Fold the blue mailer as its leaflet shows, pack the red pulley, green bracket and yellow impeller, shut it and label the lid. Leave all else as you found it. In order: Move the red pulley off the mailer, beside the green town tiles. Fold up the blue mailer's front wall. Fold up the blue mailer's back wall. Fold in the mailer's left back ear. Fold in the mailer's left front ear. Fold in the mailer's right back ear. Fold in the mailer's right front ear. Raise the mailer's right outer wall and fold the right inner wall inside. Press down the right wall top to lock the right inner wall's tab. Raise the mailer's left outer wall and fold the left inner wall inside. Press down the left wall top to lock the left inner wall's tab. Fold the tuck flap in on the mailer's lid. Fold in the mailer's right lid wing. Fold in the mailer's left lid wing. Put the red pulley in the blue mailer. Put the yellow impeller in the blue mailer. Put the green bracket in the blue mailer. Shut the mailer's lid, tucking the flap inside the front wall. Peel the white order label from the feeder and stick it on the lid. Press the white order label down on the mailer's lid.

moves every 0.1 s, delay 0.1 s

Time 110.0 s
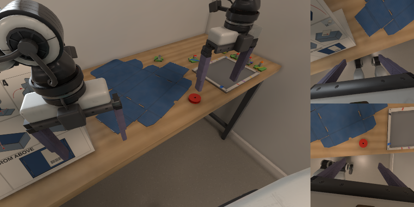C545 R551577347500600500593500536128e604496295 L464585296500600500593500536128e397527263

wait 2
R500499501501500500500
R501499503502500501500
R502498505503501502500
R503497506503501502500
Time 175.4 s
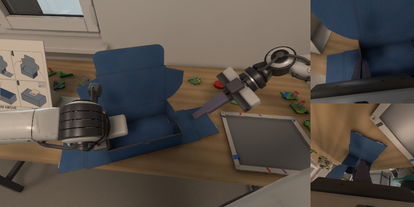C545 R535596329429570490540528413000e629537278 L463608318488588546597500525002e400535266

R517494502516490499500
R517494502516490499500
R516493503516491499500
R516493503516491499500
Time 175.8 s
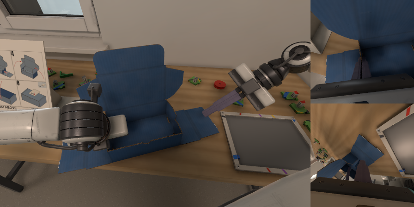C545 R543593330431572498552547429000e632534271 L463608318488588546597500525002e400535266

R517493503516490499500
R517493502517490499500
R516494502516491499500
R516494502516491499500e504499481
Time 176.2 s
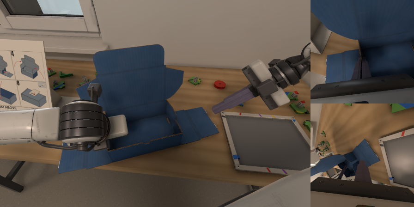C545 R550590331432573506562561451000e634531262 L463608318488588546597500525002e400535266

R515494503516491499500
R514496503516491499500 L500504499500500498500
R512498502516490499500 L500504499500500496500
R511501502515491499500 L500504498501501495500
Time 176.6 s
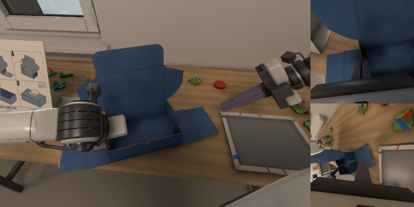C545 R557588332432571515569570480000e635531255 L463609318491588547597497525002e399536265

R510504502513493499500 L499504498501501494500
R507513501508496499500 L499504499500500494500
R504522500 L499504499500500495500
R501530500 L500504499500500495500
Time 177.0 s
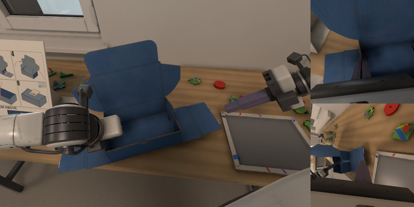C545 R560594332431570519570571491000e635532252 L463609318497587549596489524002e394537261

R498532499 L500504499500500495500
R498521499
hold
hold
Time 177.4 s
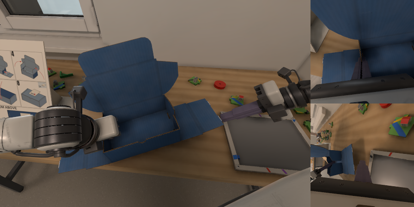C545 R559603332431570519570571490000e635532254 L462609318501587550596486524002e392538259

L500504499
R498500500
R489500498
R479500495500499500522
R474499494
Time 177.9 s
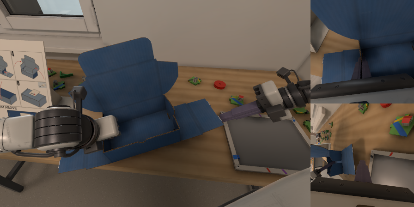C545 R556603331432571518570571490000e635532256 L462609318501587549596486524002e392538259

R475496494500500500540
R478488493500500500540 L500504499499500502500
R482480493500500500540 L501504499498500505500
R481479491500500500540e501502497 L503504499498501505500
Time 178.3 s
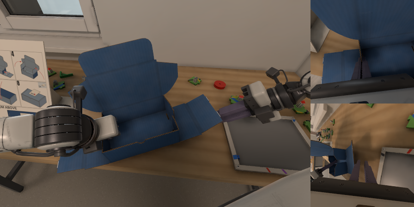C545 R546599328432571518570571491038e635531257 L462609318497587549596489525002e394537262

R478481489500500500525 L504504499498501504500
R476484490 L503504499498501504500
R475487493 L502504499498500505500
R473489494 L501504499498500504500
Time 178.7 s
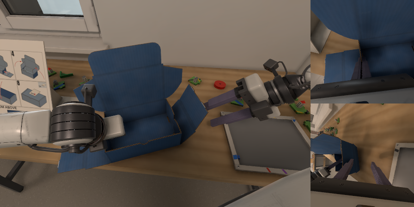C545 R537591324432571519571570490070e635532259 L463609318491588547597497524002e399536265

R472491493
R472493493
R472495493500500501494
R473500494
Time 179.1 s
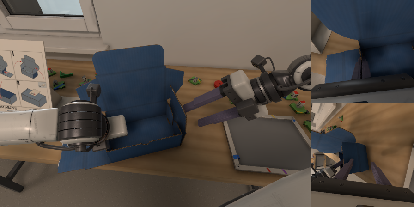C545 R525587321432571519571570491070e633533268 L463609318489588546597500525002e400536266

R474505495500498499491
R479508497503494495500
R485508500505489491487 L500504499499500501500
R491506502507488489500
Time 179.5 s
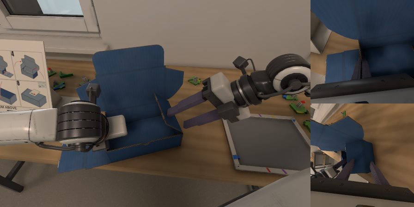C545 R515589319434574517574567497057e628538281 L463609318488588546597500525002e400536266

R494504503508488488497
R496504503509488489500
R495504504509488490500
R495505504509488490500
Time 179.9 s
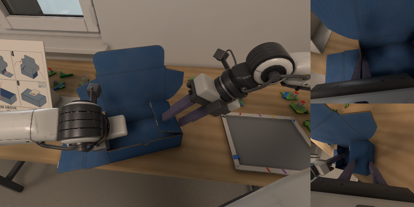C545 R513591320445582515583552518054e622540292 L462609318488588546597500525002e400536266

R496505504509489491500
R497503503506493494500
hold
Re501495500
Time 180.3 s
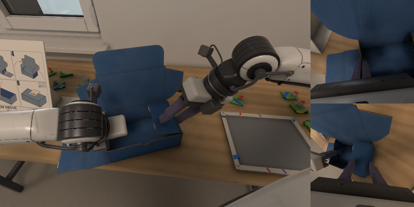C545 R512592321453587517585540534054e617542297 L462609318488588546597500525002e400536266

hold
hold
hold
R500506502502501494497
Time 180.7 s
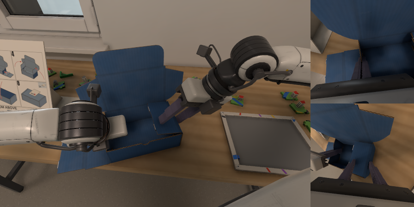C545 R512592322453586517585540534054e617540297 L462609318488588546597500525002e400536266

R500510504503502488496
R500511503504503485500
R501511502504504485500
R502512500504505485496
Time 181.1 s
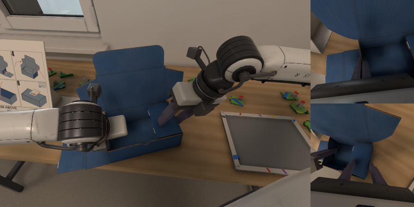C545 R512596322471593524593520532050e606541308 L462609318488588546597500525002e400536266

R502513500504505486494
R501515500503504489500
R501518500501503492494
R503519500500501495500
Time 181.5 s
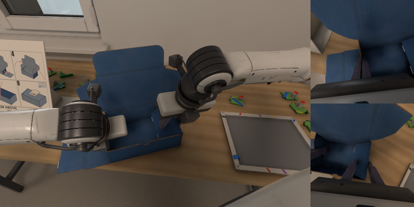C545 R513600323489595530596503526040e593542316 L462609318488588546597500525002e400536266

R502518499500500498490
R503512500
R502508499499500500490
R504505500499500500490
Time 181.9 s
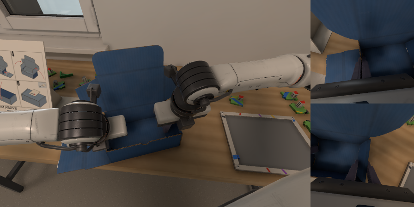C545 R514605323493595531597499525026e593544316 L462609318488588546597500525002e400536266

R504505500499499500490
R506504501499499500490
R507504501499499499490
R506504501499500498490
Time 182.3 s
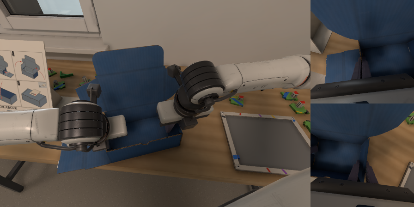C545 R515605323490595530597502526017e597544314 L462609318488588546597500525002e400536266

R504504500500500497492
R503504500500500498493
R502504500499500499495
L502504500
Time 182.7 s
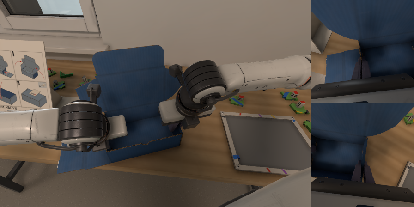C545 R516605324492595531597500525009e596544315 L462609318488588546597500525002e400536266

hold
L500500501500500500500
hold
R501504499
hold
R501504499499499500508 L500501500500500500528
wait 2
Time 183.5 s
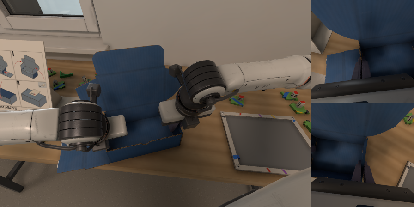C545 R516605323492595531597500525009e596544315 L462609318488588546597500525002e400536266

hold
hold
hold
L501499500
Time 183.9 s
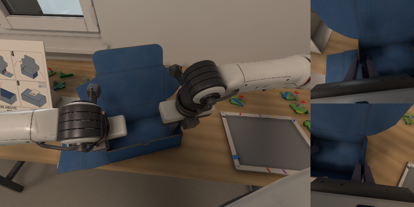C545 R516605323492595531597500526009e596544314 L462609318488588546597500525030e400536266

L503488493499501500500
L505474484
R501504499499500500508 L506465480500500500500
L506462481500500500497
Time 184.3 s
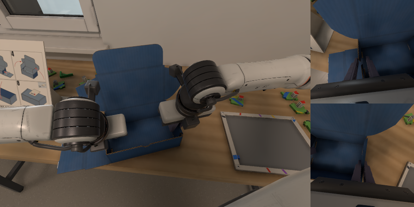C545 R516605323492595531597500526009e596544314 L464599312488588546597500524030e399530265

L508468486500500497500
L511477493500499493500
L514487502500499488500
L516494508500499484497
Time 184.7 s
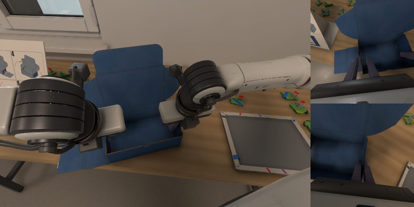C545 R516605323492595531597500526009e596544314 L468589308494588546597493525027e397526263

L517499511500500482500
L518500512500500481497
L518499513501499481500
L518498513501499481497
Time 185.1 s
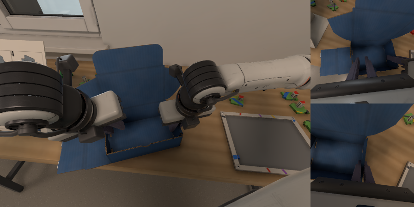C545 R516605323492595531597500526009e596544314 L476588314521586546590464526022e391534258

L518498512501500481500
L518499512501500481497
L518498513501499481500
L518498513500499481497
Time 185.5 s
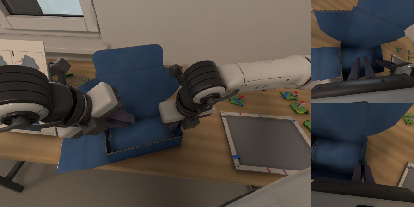C545 R516605323492595531597500526009e596544314 L483587318541578547578443526016e388544254

L518497512500499481500
L517497512501499481497
L517497512501499481500
L517497512501500481497
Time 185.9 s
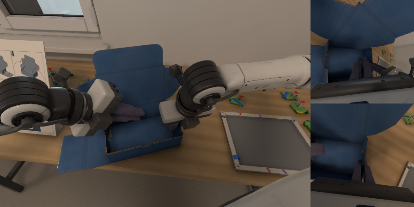C545 R516605323492595531597500526009e596544314 L491586324561563548558423527010e387554251

L519498514501500484500
L522500516501500489497
L526503518500500494500
L528505520
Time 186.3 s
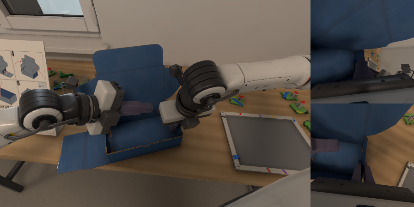C545 R516605323492595531597500525009e596544314 L500585330573549548541413527000e392561254

L529505520
L527505520
L518504513
L507502505
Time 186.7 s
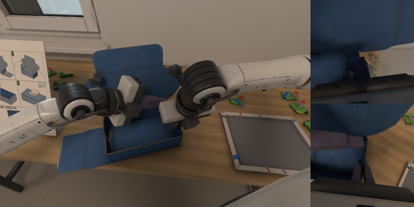C545 R516605323492595531597500526009e596544314 L512587338573549548540413527000e403563262

hold
hold
L499507500
L498513500
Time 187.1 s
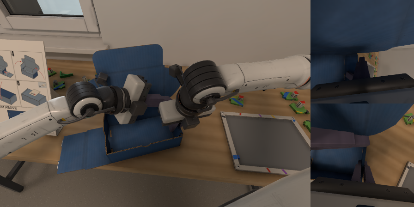C545 R516605323492595531597500526009e596544314 L513588339573548548540413527000e403563262

L497515500500501500500
L497514499
L495518499
L494523499
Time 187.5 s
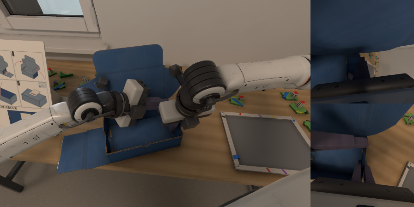C545 R516605324492595531597500525009e596544315 L513590339574546549539411524000e402566261

L493528498
L492532498e498503497
L492532498
L492532498
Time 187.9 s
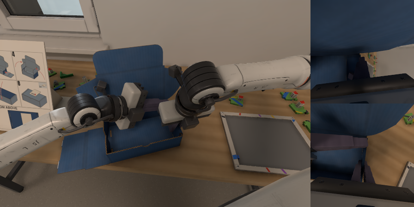C545 R516605324492595531597500525009e596544315 L512591339576541550535409522000e401567260

hold
hold
hold
hold
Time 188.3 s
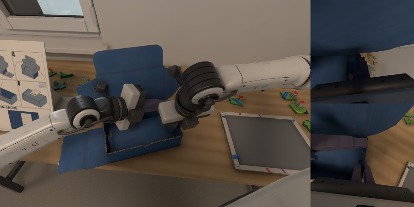C545 R516605324492595531597500525009e596544315 L512591339577541550535409521000e401567260

hold
hold
hold
R501502499499500500492 L487511497
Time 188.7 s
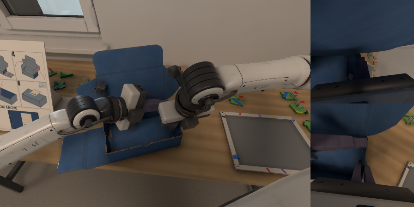C545 R516605324492595531597500525009e596544315 L512591339577541550535409522000e401567260

L480492494494499508500
L471484488495498507500
L467480482497498505500
R501502500499500500500 L462491477497498505500
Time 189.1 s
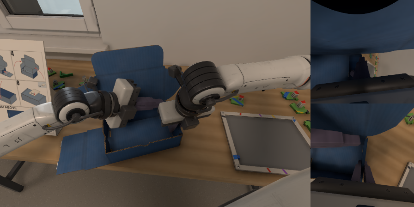C545 R516605323492595531597500526009e596544314 L503586335572549549540413528000e393560255

R501502500 L458497474497498505500
L456499472496498505500
L456500472496497505500
L456500473496497504500
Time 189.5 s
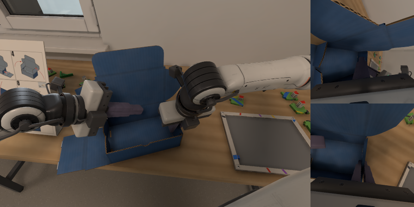C545 R516605323491595531597500526009e596544314 L485585323567556549545417533000e380555241

L456500473497498504500
L455501473497498505500
L455501475496498505500e483484457
L453501479497499504500
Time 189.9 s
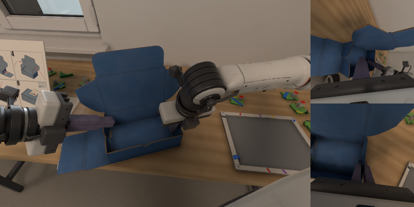C545 R516605323491595531597500526009e596544314 L465585312560563549549422539000e372549222

L452501482499500504500
L451502485499500504500
L450502487499500504500
R501502500499500502500 L450502487499500504500
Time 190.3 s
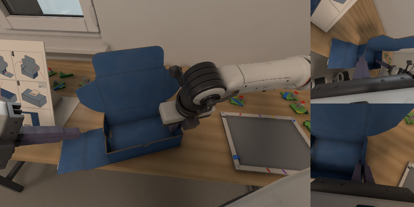C545 R516605323491595531597500526009e596544314 L441585303556567548554426541000e369545204

R501502500498500504500 L452503488500500504500
R501502500498500505500 L460508490500500504500
R501502500498500504500 L469514493
R501502500498500504500 L482522496499500502500
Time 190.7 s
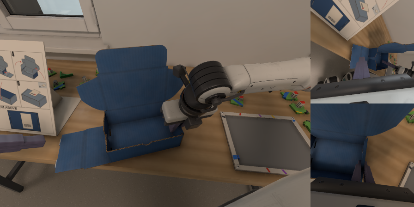C545 R517605323486595529596507526009e601544311 L423588299553570548557429541000e369543194

R501502500498500505500 L492528498
R501502500498500505500 L500531500
R501501500498500505500 L503531501
L502520501
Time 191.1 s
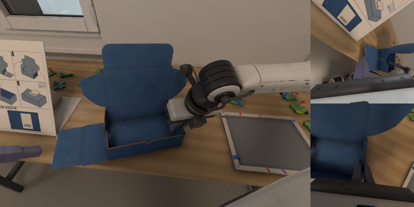C545 R517605323479594527596514526009e607544307 L422601299552571548558430541000e369545194

hold
L500501500
hold
L502500501
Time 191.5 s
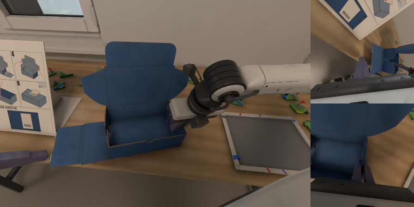C545 R517605323478594527596515526009e607544307 L422603299552571548558430541000e369546194

L511500503
L521499505500500500522
L525499507e499502515
L525496507500500500540
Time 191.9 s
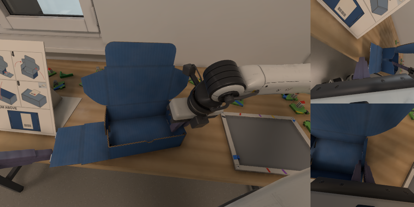C545 R517605323478594527595515526009e607544307 L429603301552571548558430541000e369547198

R499502500500500498500 L522488504500500500540
R497502499500500496500 L521481501500500499540
R496502499500501495500 L521479501500500499538
R496502499500501495500 L523481501
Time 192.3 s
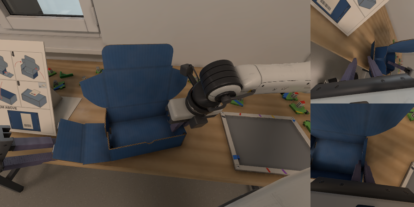C545 R517605324484594529596508526009e602544310 L437597302552571548557430542060e369546202

R497502499501500495500 L526484502
R498502500501500494500 L526486504
R499502500 L527488507
L528491508
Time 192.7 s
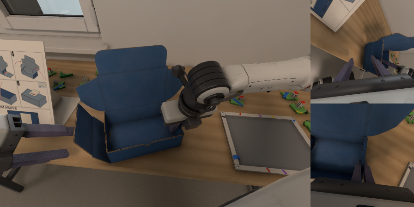C545 R516605323491595530596501526009e597544314 L448590303552571548558430542069e369547211

L529493508
L528495507500500500495e505500528
L527500507
L525505507501502502491
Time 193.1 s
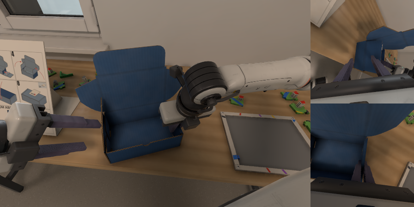C545 R516605323491595530597501526009e597544314 L460587306551571548558430542069e372548224

L520508507501507506500
L513507507500511510488
R500502500499501499500 L507506506500512513500
L504505505501512514497
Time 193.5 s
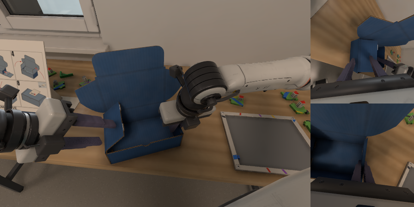C545 R517605323492595531597500526009e596544314 L467590309549576543569436534057e376547236

L503505505502512514500
L502505505503512514500
L501505505503512514500
L501504505503511513500
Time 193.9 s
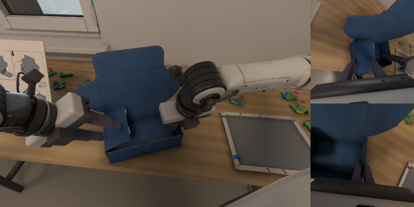C545 R516605323492595531597500526009e596544314 L469591311539584538586452518054e381543245

L500503504502506508500
L500501502501502503500
hold
hold
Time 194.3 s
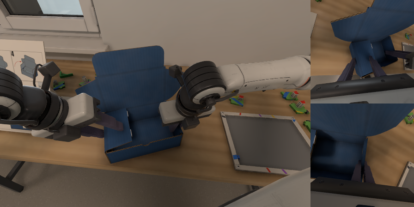C545 R516605323492595531597500526009e596544314 L469592312534586537591460509054e382542248

hold
L501505499498497506497
L501509498497495512496
L502511498496495515500
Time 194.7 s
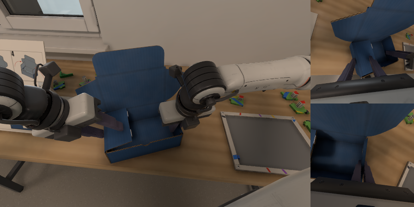C545 R517605323492595531597500526009e596544314 L469593312528589537593466513054e386540253

L501511498496495515500
L501511498496495515497
L500512499496495514494
L500515499497497511500
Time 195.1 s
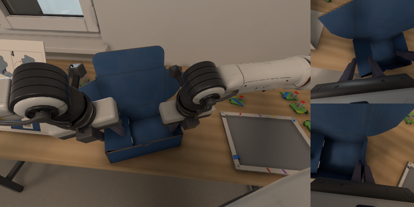C545 R517605323492595531597500526009e596544314 L469598311501595533597491523045e397535264

L500518499498498507494
L499519499498499504500
L499517499498500502490
L498513499
